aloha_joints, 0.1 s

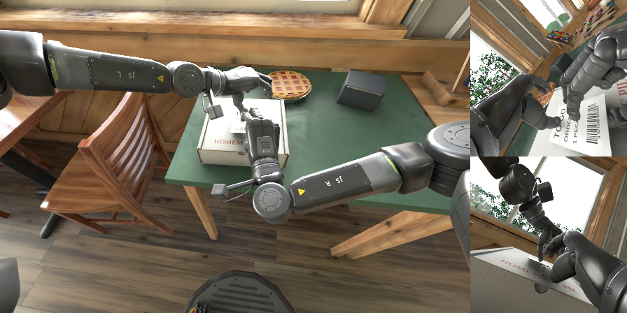R joints 94 19 -114 121 -26 -95 117, 524 35 92, 82 29 -48, 51 -1 86, 22, tips 15 26 124, 24 63 125, 7 64 125, -10 40 65, -22 39 59. L joints 123 32 -125 95 -52 1 152, 617 15 99, 35 -34 -87, -43 77 -47, 62, tips 16 -9 125, 23 -85 125, 6 -85 125, -10 -40 66, -21 -39 59. Torso joints 171. Base. Camera 166 11 441, 59 9 -80, 12 -99 -2
[2.138, 0.559, -2.183, 1.658, -0.908, 0.019, 2.654, 0.64, 0.016, -0.009, 0.125, 0.023, -0.085, 0.125, 0.006, -0.085, 0.125, -0.010, -0.040, 0.066, -0.021, -0.039, 0.059, 1.645, 0.340, -1.987, 2.119, -0.449, -1.661, 2.045, 0.23, 0.015, 0.026, 0.124, 0.024, 0.063, 0.125, 0.007, 0.064, 0.125, -0.010, 0.040, 0.065, -0.022, 0.039, 0.059, 0.171, 0.000, 0.000, 0.000]

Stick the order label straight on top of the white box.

[2.129, 0.562, -2.179, 1.658, -0.912, 0.015, 2.649, 0.68, 0.015, -0.005, 0.124, 0.023, -0.085, 0.125, 0.006, -0.085, 0.125, -0.010, -0.040, 0.066, -0.021, -0.039, 0.060, 1.648, 0.336, -1.989, 2.166, -0.445, -1.704, 2.026, 0.25, 0.014, 0.024, 0.124, 0.024, 0.063, 0.125, 0.007, 0.064, 0.125, -0.010, 0.040, 0.066, -0.021, 0.039, 0.059, 0.170, 0.000, 0.000, 0.001]
